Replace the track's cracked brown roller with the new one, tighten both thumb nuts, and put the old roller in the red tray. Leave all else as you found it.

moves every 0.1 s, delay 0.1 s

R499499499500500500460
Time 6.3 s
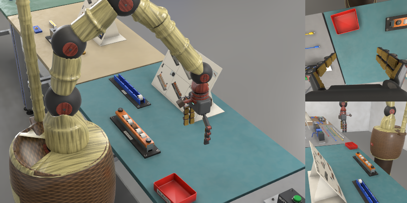C533 R545782629500600500459500591132e476636612

R495500503500505500460
R490502508500513500460
R481505515500524500500
R473509523500534500460
R466512528500542500460
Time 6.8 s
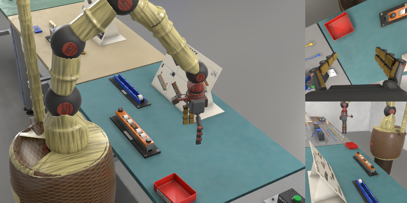C533 R539784634500600500484500599122e474636614

R464512531500547500460
R463513532501549500460
R463513532501550500460
R463514531501550500460
R462514531501550500460
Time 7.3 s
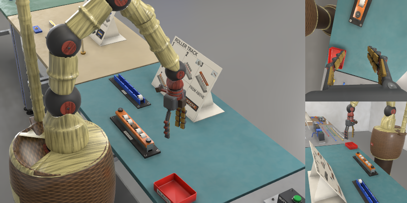C533 R521792651500600499567500575076e469637623

R463513531501549500465
R464513530501548500500
R466512529501546500500
R468512526501543500500
R475513520502538500500
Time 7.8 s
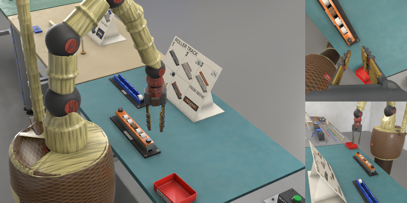C533 R502800667501600499600499496037e463639634

R484515512502532501500
R492515505501522501500
R498512501501510500500
R500507499501503500500
hold
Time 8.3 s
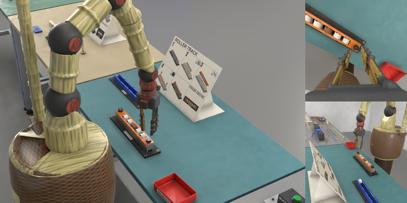C533 R496807673500600499590500456037e464644641

hold
hold
hold
hold
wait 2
R499497498
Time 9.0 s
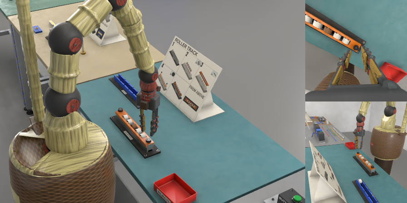C533 R496808673500600500590500456037e464644642

hold
hold
hold
R500505499
R499512500
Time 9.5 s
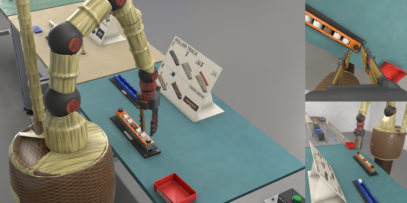C533 R496808672500600500590500456037e464644641

R499518500
R499519500
R499517499
R499513498
R499509498
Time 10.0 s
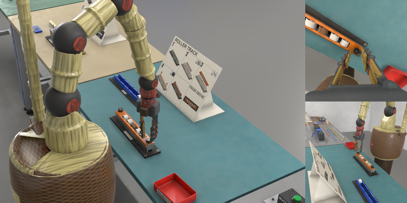C533 R496817673500600499590500456037e469651646

R500505498
R500502499
hold
hold
R499498498
hold
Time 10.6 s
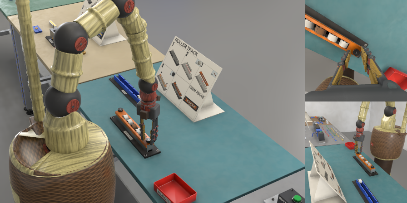C533 R496820673500600500590500456037e470653648

hold
R500498499500500500478
hold
R500499500
R500499500500499500500
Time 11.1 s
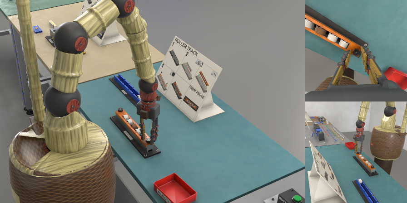C533 R496820673500600500590500456037e470653648

hold
R499498498500497500500
R499498498501490500500
R499498498501480500500
R499498498500465500500
